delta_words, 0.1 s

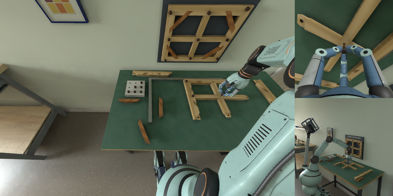R 487 497 371, 0 100 0, 1 0 100, 10, tips 0 -13 146, 11 7 146, -12 7 146. Base. Camera 560, 0 83 55, 100 0 0

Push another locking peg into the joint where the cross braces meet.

R left 2 down 8 close 10t500512494i486491492m515491491 B500500500
